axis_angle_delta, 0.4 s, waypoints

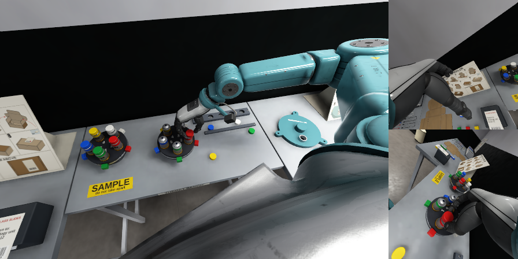R 381 -186 153, 0 0 -100, 49 87 1, 24, tips 13 25 124, 24 67 126, 5 62 124. L 446 351 528, 0 0 -100, -100 0 0, 96, tips 15 12 123, 21 -106 124, 4 -106 125. Base. Head -31 54. Camera 105 -38 590, 50 -31 -81, -52 -85 0

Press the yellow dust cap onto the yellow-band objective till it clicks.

right position: -5.9 -3.6 -2.1; gripper: 3.9; thumb: 0.2 -0.6 0.1; index: 0.0 0.6 0.0; middle: 0.1 1.1 0.1
left position: -0.1 0.0 0.0
base: 0.0 0.0 0.0
head: 0.2 0.0
